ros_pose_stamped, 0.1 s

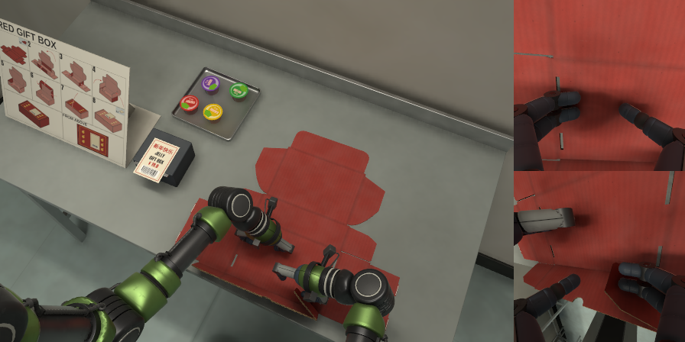R 406 -44 58, -1 41 -91, 3 -91 -41, 48, tips 0 -33 130, 12 32 130, -12 32 131. L 483 63 4, 7 -1 -100, 1 -100 1, 48, tips 0 34 129, 12 -32 130, -12 -32 130. Base. Camera 144 -101 1147, 40 21 -89, 42 -91 -2
right_pose: {position: {x: 0.4056, y: -0.0436, z: 0.0581}, orientation: {x: -0.978, y: -0.015, z: 0.002, w: 0.208}}
right_gripper: {position: 0.0478}
right_thumb: {thumb_x: 0.0000, thumb_y: -0.0330, thumb_z: 0.1296}
right_index: {index_x: 0.0115, index_y: 0.0323, index_z: 0.1304}
right_middle: {middle_x: -0.0115, middle_y: 0.0315, middle_z: 0.1307}
left_pose: {position: {x: 0.4827, y: 0.0633, z: 0.0039}, orientation: {x: 0.999, y: 0.005, z: 0.035, w: 0.004}}
left_gripper: {position: 0.0481}
left_thumb: {thumb_x: 0.0000, thumb_y: 0.0335, thumb_z: 0.1295}
left_index: {index_x: 0.0115, index_y: -0.0315, index_z: 0.1301}
left_middle: {middle_x: -0.0115, middle_y: -0.0319, middle_z: 0.1305}
base: {forward: 0.0000, left: 0.0000, turn_left: 0.000}

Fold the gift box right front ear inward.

right_pose: {position: {x: 0.4270, y: -0.0872, z: 0.0491}, orientation: {x: -0.980, y: -0.014, z: 0.004, w: 0.197}}
right_gripper: {position: 0.0482}
right_thumb: {thumb_x: 0.0000, thumb_y: -0.0330, thumb_z: 0.1290}
right_index: {index_x: 0.0115, index_y: 0.0329, index_z: 0.1308}
right_middle: {middle_x: -0.0115, middle_y: 0.0313, middle_z: 0.1308}
left_pose: {position: {x: 0.4801, y: 0.0651, z: -0.0064}, orientation: {x: 0.999, y: 0.004, z: 0.035, w: 0.002}}
left_gripper: {position: 0.0597}
left_thumb: {thumb_x: 0.0000, thumb_y: 0.0385, thumb_z: 0.1315}
left_index: {index_x: 0.0115, index_y: -0.0315, index_z: 0.1300}
left_middle: {middle_x: -0.0115, middle_y: -0.0459, middle_z: 0.1355}
base: {forward: 0.0000, left: -0.0001, turn_left: 0.000}
